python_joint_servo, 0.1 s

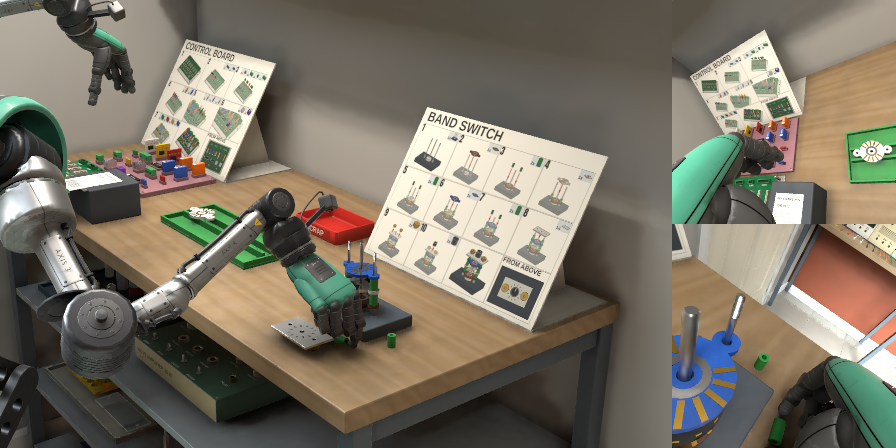R joints -28 40 54 118 19 -101 89, 247 -648 855, 16 -6 -99, -37 -93 -1, 19, tips 15 23 124, 15 71 125, 6 44 74, -10 40 66, -21 39 60. L joints 121 13 -81 90 -105 95 -105, 506 -67 1127, 0 0 -100, -100 0 0, 96, tips 15 12 123, 21 -106 124, 4 -106 125, -13 -107 122, -28 -104 102. Torso joints 212. Base. Camera -989 -1151 1525, 87 36 -34, 39 -92 1
right.servo_j([-0.488, 0.696, 0.941, 2.056, 0.323, -1.770, 1.555])
right.gripper.move(0.019)
right.move_thumb(0.015, 0.023, 0.124)
right.move_index(0.015, 0.071, 0.125)
right.move_middle(0.006, 0.044, 0.074)
right.move_ring(-0.010, 0.040, 0.066)
right.move_little(-0.021, 0.039, 0.060)
left.servo_j([2.108, 0.224, -1.414, 1.570, -1.838, 1.663, -1.829])
left.gripper.move(0.096)
left.move_thumb(0.015, 0.012, 0.123)
left.move_index(0.021, -0.106, 0.124)
left.move_middle(0.004, -0.106, 0.125)
left.move_ring(-0.013, -0.107, 0.122)
left.move_little(-0.028, -0.104, 0.102)
torso.move(0.212)
base.move(0.000, 0.000, 0.000)

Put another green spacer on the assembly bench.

right.servo_j([-0.487, 0.697, 0.942, 2.057, 0.324, -1.771, 1.555])
right.gripper.move(0.011)
right.move_thumb(0.015, 0.031, 0.124)
right.move_index(0.015, 0.063, 0.125)
